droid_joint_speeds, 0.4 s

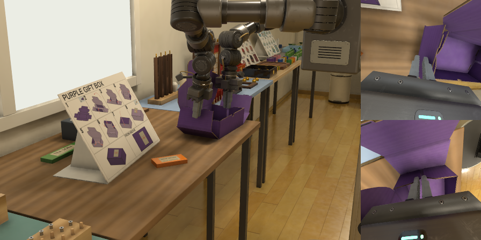R joints 85 18 -109 89 -64 -3 71, 526 -127 75, 1 9 -100, -100 1 0, 7. L joints 94 29 -119 110 -53 -17 -13, 510 180 111, 21 -13 -97, 0 -99 13, 10. Torso joints 765. Base. Camera -260 1598 546, 49 -83 -27, -86 -51 0

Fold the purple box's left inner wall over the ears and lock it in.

[-0.01, 0.00, -0.01, -0.01, 0.01, -0.01, -0.01, 0.92, -0.28, 0.26, 0.14, -0.05, 0.58, 0.10, -0.38, 0.54, 0.008, 0.000, 0.000, 0.000]
